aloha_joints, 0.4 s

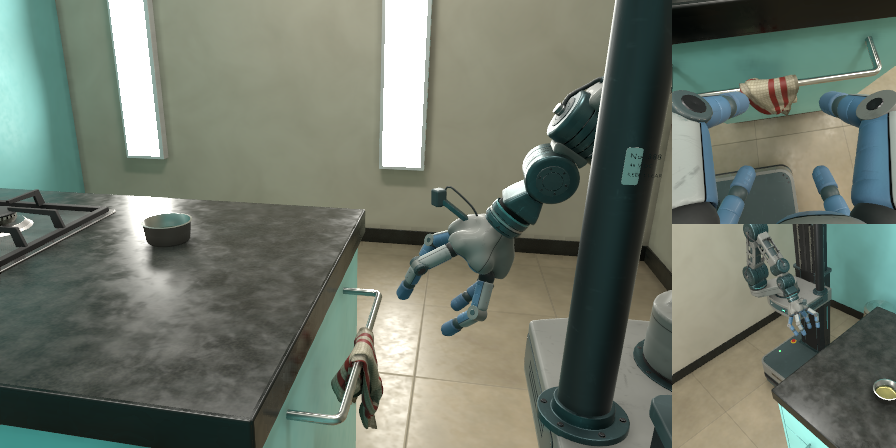R joints 29 -121 9 139 6 -2 143, 228 328 843, 8 57 -82, 61 -68 -41, 101, tips 0 -60 158, 60 0 157, 0 60 157, -60 0 157. Torso joints 515. Camera -590 312 1243, 92 20 -33, 21 -98 0
[0.510, -2.104, 0.158, 2.418, 0.098, -0.039, 2.499, 0.63, 0.000, -0.060, 0.158, 0.060, 0.000, 0.157, 0.000, 0.060, 0.157, -0.060, 0.000, 0.157, 0.515]

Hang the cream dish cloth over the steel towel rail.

done
